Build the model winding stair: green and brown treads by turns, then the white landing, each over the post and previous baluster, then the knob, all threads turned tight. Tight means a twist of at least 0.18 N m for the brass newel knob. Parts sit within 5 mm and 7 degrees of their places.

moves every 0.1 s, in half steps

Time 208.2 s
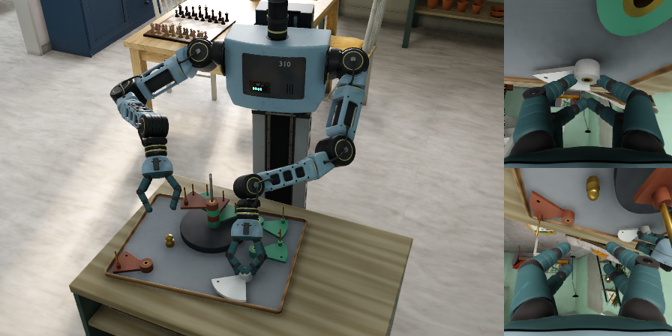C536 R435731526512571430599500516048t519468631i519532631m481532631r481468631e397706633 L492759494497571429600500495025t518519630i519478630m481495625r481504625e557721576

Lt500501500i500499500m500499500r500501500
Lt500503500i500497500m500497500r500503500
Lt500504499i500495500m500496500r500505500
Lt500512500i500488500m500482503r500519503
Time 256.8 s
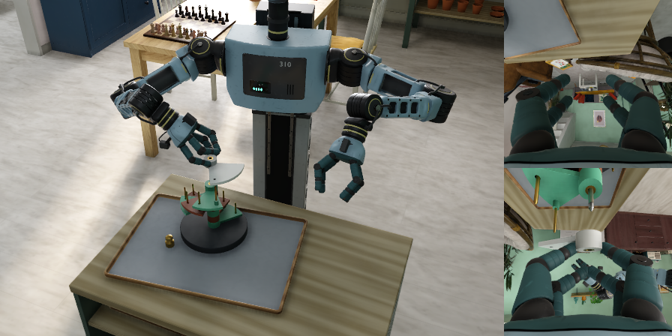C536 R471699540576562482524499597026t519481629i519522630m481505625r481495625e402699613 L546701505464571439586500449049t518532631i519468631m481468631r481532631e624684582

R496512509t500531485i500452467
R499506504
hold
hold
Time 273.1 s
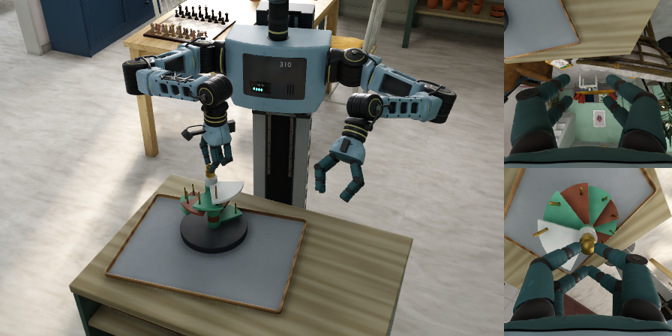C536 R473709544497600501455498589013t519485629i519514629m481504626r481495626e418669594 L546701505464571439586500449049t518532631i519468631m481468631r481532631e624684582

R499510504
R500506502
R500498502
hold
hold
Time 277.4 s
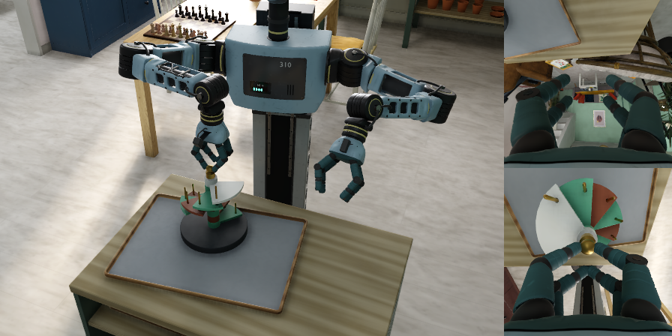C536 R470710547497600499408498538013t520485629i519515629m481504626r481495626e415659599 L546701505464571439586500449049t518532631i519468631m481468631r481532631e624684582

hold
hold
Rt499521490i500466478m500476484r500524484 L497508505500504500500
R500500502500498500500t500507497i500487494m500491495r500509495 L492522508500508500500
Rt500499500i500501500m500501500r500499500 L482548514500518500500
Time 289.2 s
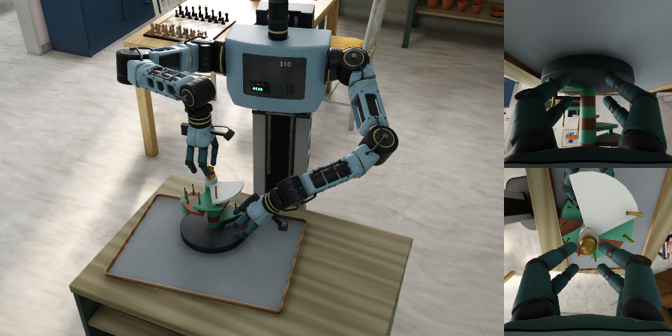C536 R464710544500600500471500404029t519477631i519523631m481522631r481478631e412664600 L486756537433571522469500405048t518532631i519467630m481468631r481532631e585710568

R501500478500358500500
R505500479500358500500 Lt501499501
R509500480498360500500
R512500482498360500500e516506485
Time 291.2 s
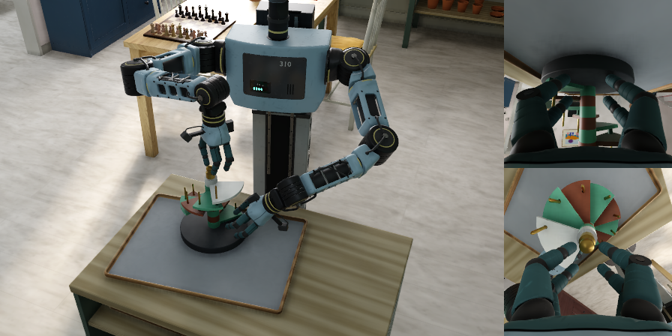C536 R472710545500600500447500585029t519477631i519523631m481522631r481478631e416670595 L486756536433571522469500405048t519532631i519468631m481468631r481532631e585710568

R496500507500456500500
hold
hold
hold
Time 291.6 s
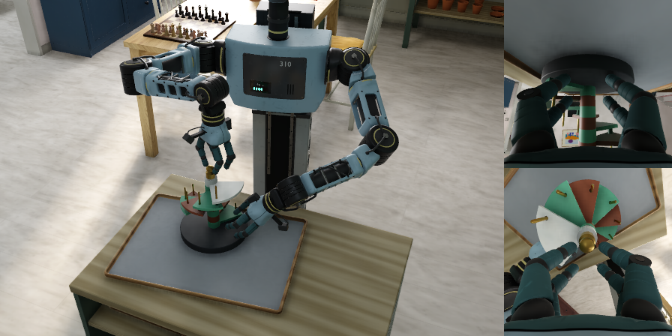C536 R472710546500600500436500577029t519477631i519523631m481522631r481478631e415670595 L486756536433571522469500405048t518532631i519468631m481468631r481532631e585710568

Li500503500
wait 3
R499502498
hold
hold
R498500500
Lt500500499
hold
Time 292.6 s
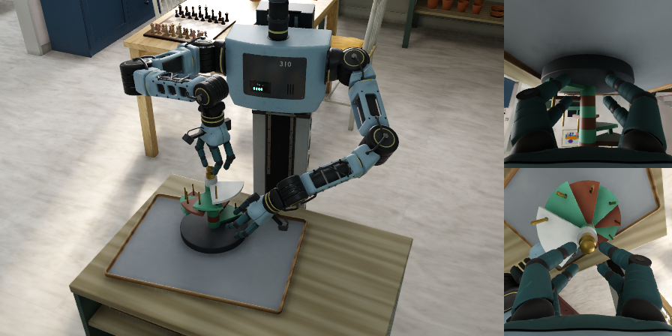C536 R472710546500600500436500577029t519477631i519523631m481522631r481478631e415670595 L486756537433571522469500405048t518532631i519468631m481468631r481532631e586710568

hold
Rt500505500i500494500m500496500r500506500
R500502500500502500500
Ri500494500m500496500r500506500
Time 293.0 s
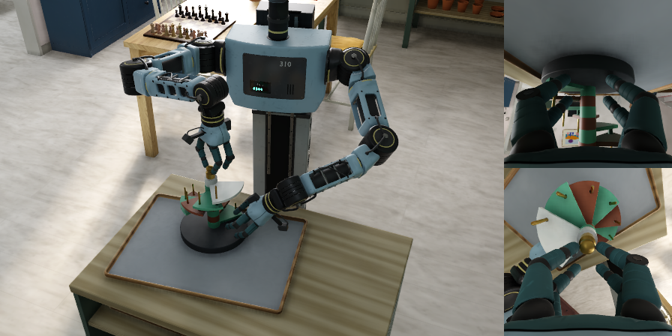C536 R472710546500600500436500577023t519480631i519519631m481520631r481481631e415670595 L486756537433571522469501405048t518532630i519468631m481468631r481532631e585710568

Rt500505500i500494500m500496500r500506500
Rt499500500i500494500m500496500r500506500 Lt500500501
Rt500499500i500499500m500496500r500506500
Rm500496500r500506500
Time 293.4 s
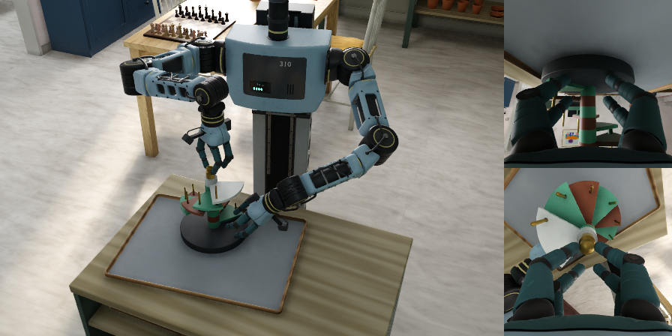C536 R472710546500600500437500577019t519481631i519516632m481515631r481488631e415670595 L486756537433571522469500405048t518532631i519468631m481468631r481532631e585710568

R500502500500502500500i500500499m500496500r500506500
R500502498500514500500m500496500r500506500 Lt501500500
R503500495500530500500m500496500r500505500
R504500491500564500500m500496500
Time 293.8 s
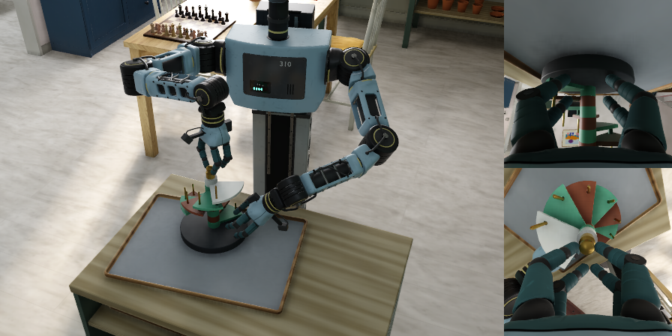C536 R472711545500600500445500583020t519481631i519517631m481511631r481495631e416670595 L486756537433571522469500405048t519532631i519468631m481468631r481532631e585710568

R506500485500594500500m500496500
R505500481500620500500m500496500e512494493
R501500478500632500500m500495500e514490491
R499500479500638500500t500506499i500491497m500492497r500510496e512490493 Li500503501
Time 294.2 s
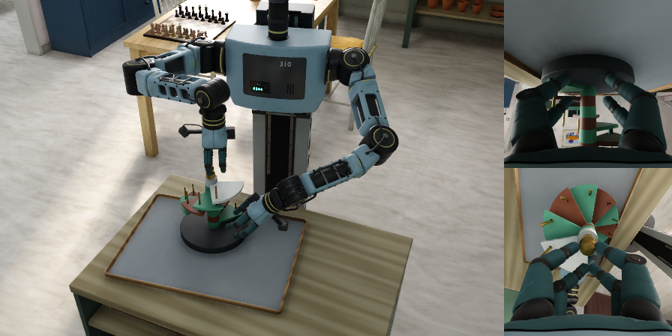C536 R472711542500600500507500600020t519481631i519517631m481508632r481494632e418669594 L486756537433571522469500405048t519532631i519468631m481468631r481532631e585710568

R495502480500640500500t500518492i500472486m500475484r500528482e510494494
R490500481500642500500t500528484i500458471m500462468r500540465e504492499
R486500482500642500500t500530481i500456465m500459462r500542459
R483500486500642500500i500456465m500459463r500542459
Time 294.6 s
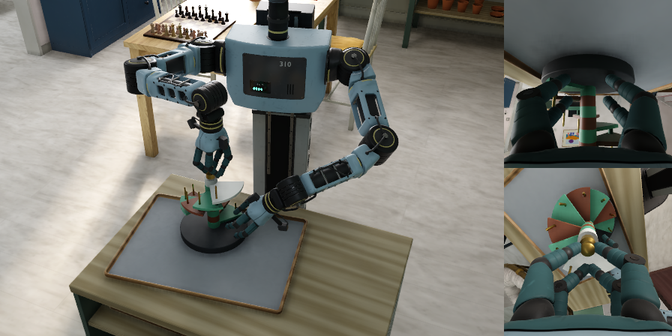C536 R471711539500600500570500571013t519485629i519515631m481506630r481497631e419668593 L486756537433571522468500405048t519532631i519468631m481468631r481532631e585710568

R480498489498642500500t499528483
R479498493498640500500e492494506
R478498497500640500500e492492506
R477500501500642500500e489488510
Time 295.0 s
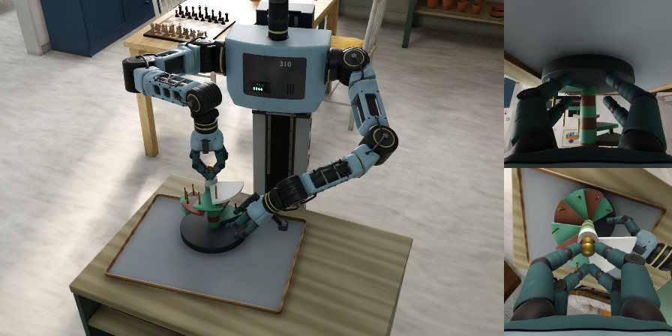C536 R468711538501600500599499490013t518485629i519515631m481506630r481497631e417668594 L486756537433571522468500405048t519532631i519468631m481468631r481532631e585710568

R476500505500642500500
R477498509500642500500
R481500512500642500500
R484500517502642500500e484494515
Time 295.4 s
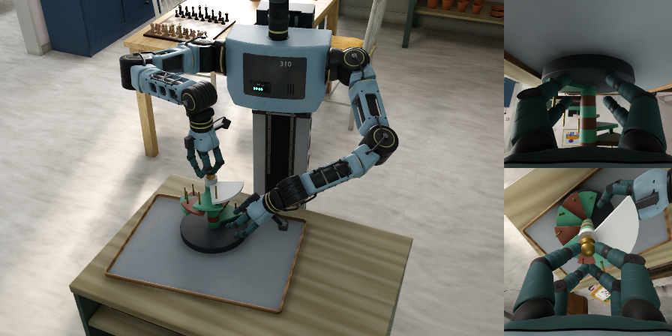C536 R465711539501600499569499428013t518485629i519514631m481506630r481497631e415667597 L486756537433570522469500405048t519532631i519468631m481468631r481532631e585710568

R485500519502642500500e484490517
R491500520502642500500e486488515
R494498523502642500500e489492512 Li500502500
R499500522500642500500e491490510
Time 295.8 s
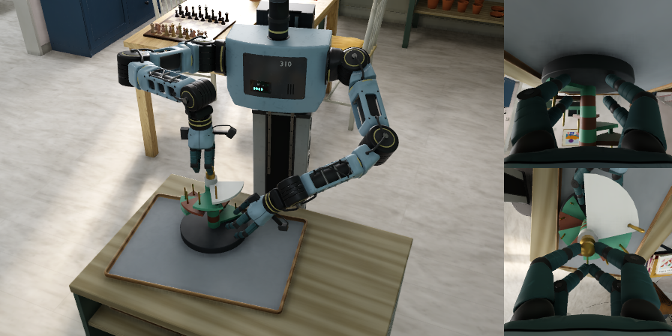C536 R464711543500600499486500401013t518485629i519514631m481506630r481497631e412665599 L486756537433570522469500405048t519532631i519468631m481468631r481532631e585710568

R503500523500642500500e494490509
R507500522500640498500e496488507
R510500519502640499500e499486506
R515498516502642499500
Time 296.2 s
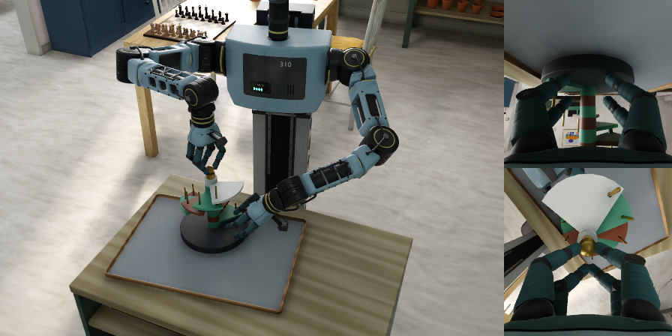C536 R466711546500600499419500441013t518485629i519514630m481506630r481497631e412663600 L486756536433570522469500405048t519532631i519468631m481468631r481532631e585710568

R517498514502642499500
R518500511500638500500
R519500507500628500500 Lt500501500
R516498504500604500500
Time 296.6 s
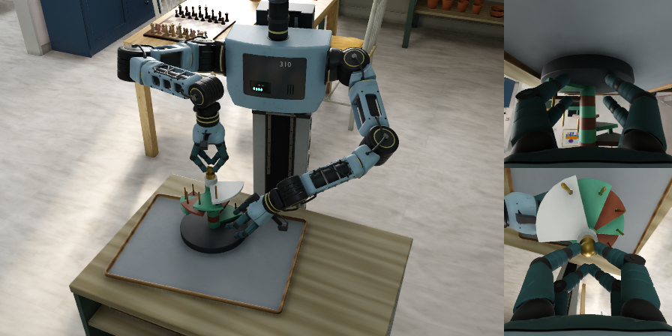C536 R469711546499600499401500514013t518485629i519514630m481506630r481497631e413661599 L486756536433571522469500405048t519531631i519467631m481468631r481532631e586710568

R512498503500576498500e509490496 Lt500501501
R507498504500544498500
Li500504501
Rt501528484i499456465
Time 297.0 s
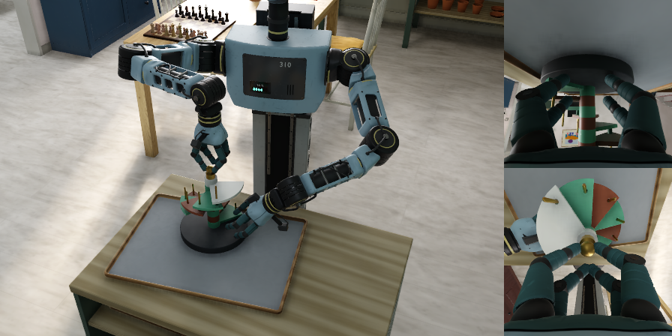C536 R470711546500600500408500539013t518485629i519514630m481506630r481497631e414660599 L486756536433571522469500405048t518531631i519467631m481468631r481532631e586710568

Lt500502500
hold
hold
R500500502500500500500
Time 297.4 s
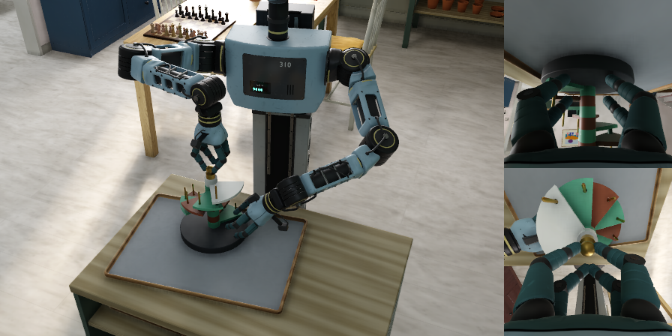C536 R470711546500600500408500540013t519485629i519514630m481506630r481497631e414660599 L486756536433571522469500405048t518532631i519468631m481468631r481532631e586710568

Li500504500
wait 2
R500500500500500500500 Lt501501500
hold
Rm500460463r500541459
Rm500461463r500540459
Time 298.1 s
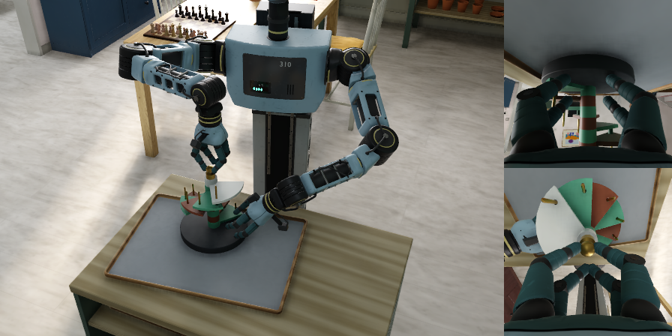C536 R470711546500600500409500540013t519485629i519514630m481506630r481497631e414660599 L486756537433571522469500405048t519533631i519468631m481468631r481532631e585710568

R500500502t500521490i500465478m500470477r500531475
R499500504500496500500t500506498i500489496m500492495r500508495
R501498504500494500500t500499500i500501500m500505500r500495500
Rt500497500i500503500m500507500r500493500
R501500504t500495500i500505500m500510500r500490500
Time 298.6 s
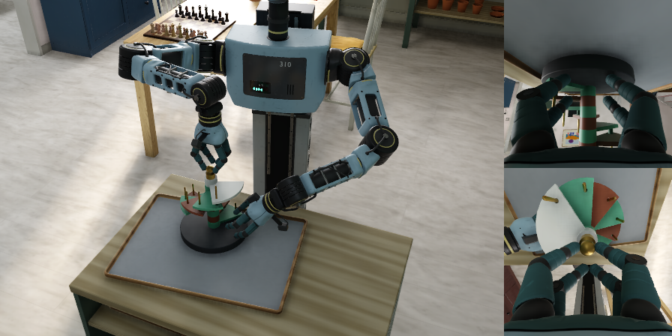C536 R470711547499600500408500538019t519482630i519517631m481511630r481492631e414660599 L486756537433571522469500405048t519532631i519468631m481468631r481532631e585710568

Rt499491501i500508500m500515501r500481501
R500500502500498498500i500508500
R498500500500486498500t499498501i500503500r500489500
R494500501500468500500t500503500m500503500
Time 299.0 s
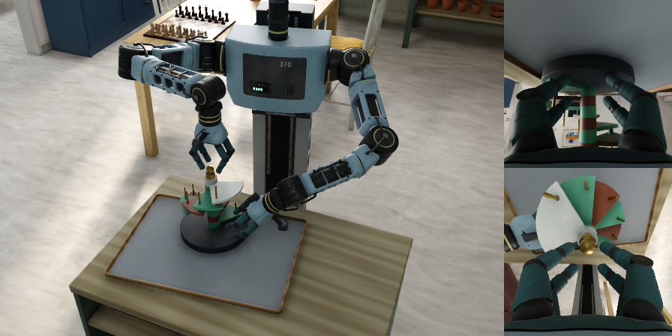C536 R470711547500600500406500534033t518475631i519524631m481523631r481476631e414660599 L486756537433571522469500405048t519533631i519468631m481468631r481532631e585710568

R489500502500436500500t500503500r500500499
R485500503500406500500r500501500 Lt501500500
R479500501500382500500e488510507 Li500503500
R478500497500370500500e490510506 Li500503501
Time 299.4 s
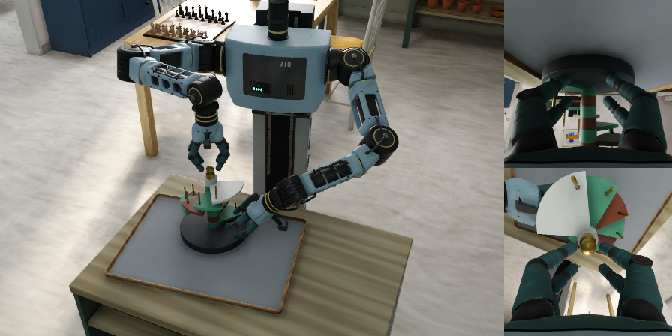C536 R467711547500600500402500482030t519477631i519523631m481524631r481476631e412662600 L486756537433571522468500405048t519532631i519468631m481468631r481532631e585710568

R479500493500364500500m500499500e493510502
R482500489500362500500r500501500e496510501 Lt500500501i500503501
R485500486500362500500
R488500483500362502500
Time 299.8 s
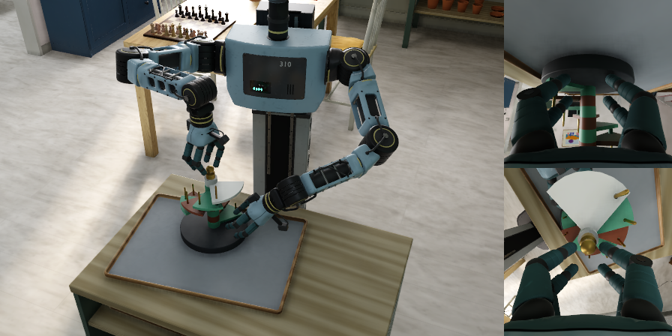C536 R464711545500600500442500418030t519477631i519523631m481523631r481477631e411664600 L486756537433571522469500405048t519532631i519468631m481468631r481532631e585710568

R490500481500362502500
R495500480500362502500
R499500479500362500500e511508488
R503500480500362500500e513504487 Lt500500499i500503500
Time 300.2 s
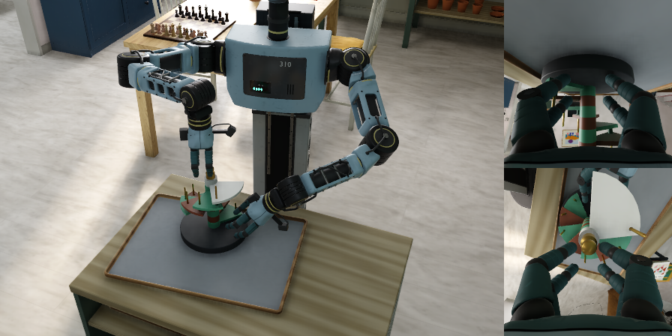C536 R464711542500600500517500401030t519477631i519523631m481523631r481477631e413666598 L486756536433571522469500405048t519532632i519468631m481468631r481532631e586710568

R507500479500360500500e516504485
R511500482500360500500e516508485
R516500485500360500500e518508484
R519500488498362500500e518506484
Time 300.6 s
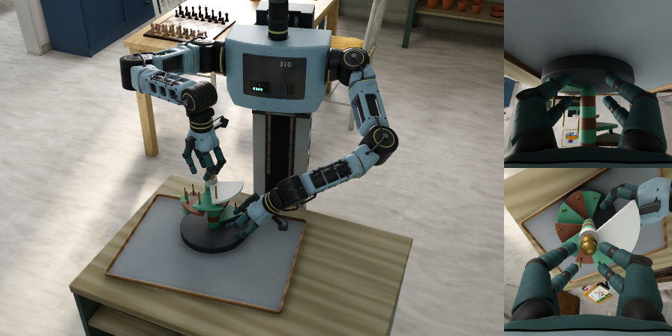C536 R465711539500600500582500443030t519477631i519523631m481523631r481477631e415667596 L486756537433571522469500405048t518532631i519468631m481468631r481532631e585710568

R520500493498366500500e515504487
R519500496498378500500
R515500499500402502500
R510500500500430502500 Lt500500501
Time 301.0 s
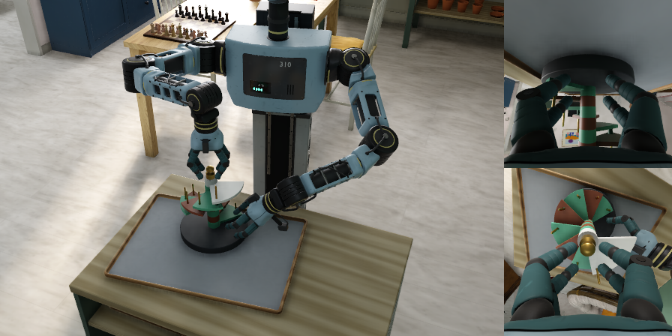C536 R468711538500600500600500504030t519477631i519523631m481523631r481477631e417667595 L486756537433571522469500405048t518532631i519468631m481468631r481532631e585710568

R506500499500460500500
hold
hold
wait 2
R500500500500502500500t500504500i500495500m500496500r500505500 Lt501500500
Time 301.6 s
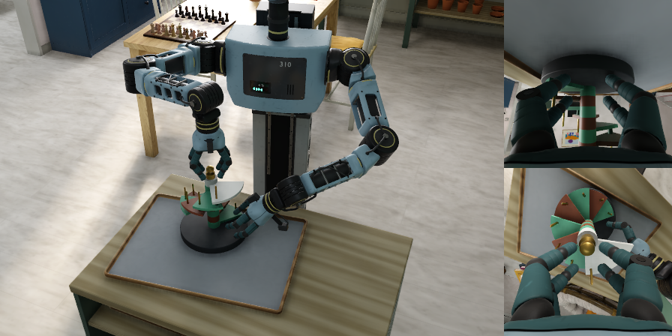C536 R469711538500600500599500517029t519477631i519523631m481523631r481477631e418668594 L486756537433571522469500405048t518532631i519468631m481468631r481532631e586710568

hold
R499502498t500504500m500496500r500505500
R499502498500502500500t500504500i500495500m500496500r500505500
Rt500504500i500495500m500496500r500505500
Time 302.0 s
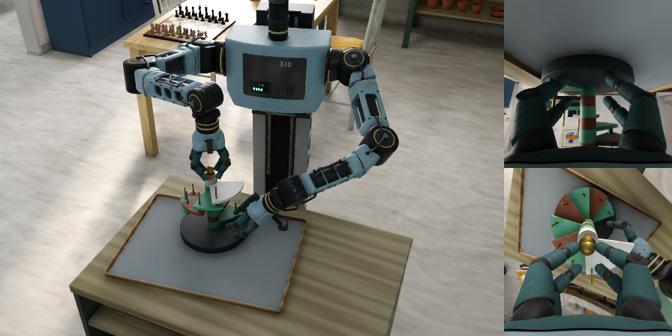C536 R469711538500600500599500516019t519482631i519517631m481518631r481483631e418668594 L486756537433571522469500405048t519532631i519468631m481468631r481532631e586710568

Rt500499500m500496500r500505500
Rt500499500i500501500m500496500r500505500 Li500503501
R500500498500502500500i500501500m500496500r500505500
R498500500500514500500m500496500r500505500
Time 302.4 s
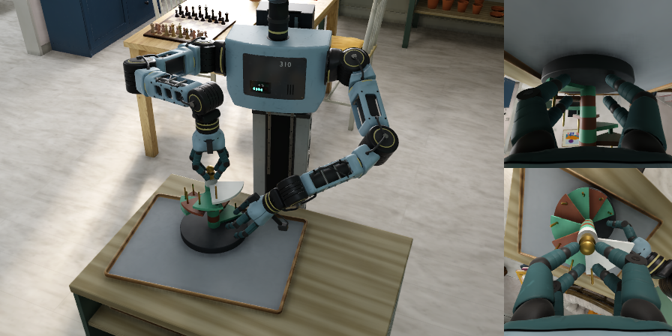C536 R469711538500600500599500515020t519481631i519517631m481514631r481489631e418668594 L486756537433571522469500405048t519532631i519468631m481468631r481532631e585710568

R494500499500530500500m500496500r500505500
R489500502500562500500m500496500r500505500
R485500503500594500500m500496500r500505500e492494506
R482502506500618500500t500506498i500491497m500493497r500508496e487488513
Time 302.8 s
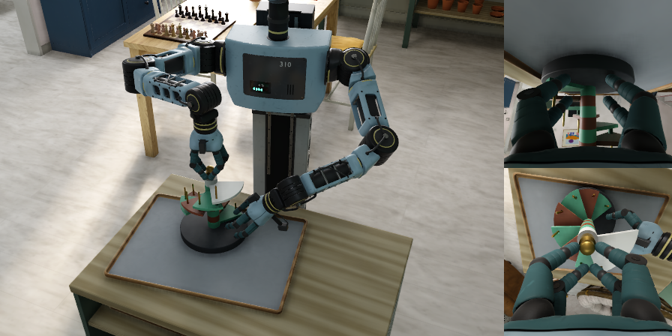C536 R467711538500600500598500478020t519481631i519517631m481509631r481494631e417668594 L486756537433571522468500405048t519532631i519468631m481468631r481532631e585710568

R479500509500632500500t500519492i500472486m500476486r500525484
R481500512500638500500t500529484i500458472m500463471r500537469 Lt500500499
R484500517500642500500t500531481i500456465m500460465r500539463
R487500519500642500500t500530482i500456466m500461466r500538464
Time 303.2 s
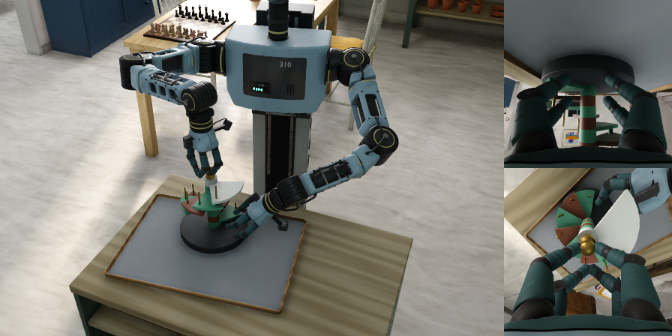C536 R464711540500600499554500416013t518485630i519515630m481507629r481497629e415667597 L486756537433571523469500405048t519532630i519468631m481468631r481532631e585710568

R491500520500642500500e487492513
R497500522500642498500t500529483e489488512
R501500523500642498500e491488510 Lt500500501
R505500522500642498500e494488509 Li500502500
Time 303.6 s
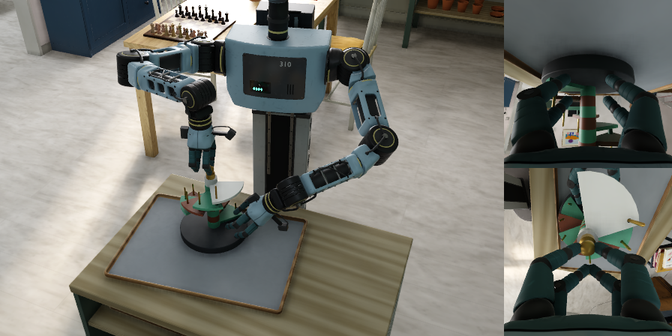C536 R464711543500600499477499403013t518485630i519515630m481507629r481497629e412665599 L486756537433571523469501405047t519532631i519468631m481468631r481532631e585710568

R509500521502640499500
R514500520502640499500
R517500516502640500500
R519500513500638500500e507486498
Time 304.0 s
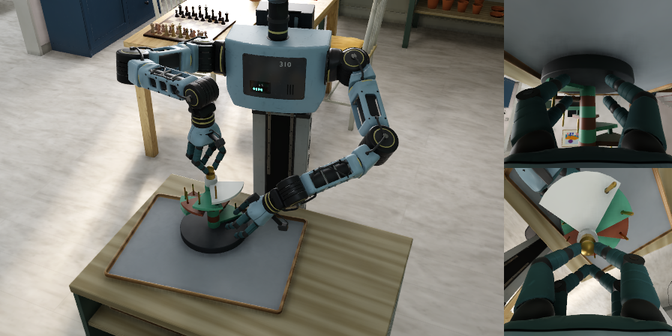C536 R466711546500600500414500449008t518488629i519512630m481505629r481499629e412664600 L486756536433571522469500405047t519531631i519468631m481468631r481532631e586710568

R520500509500630500500e509486496 Lt500501500
R517500506500604498500i500460468m500463468r500536467e507488498
R512502503500576498500m500462467
R508502502500544498500m500461465r500532470
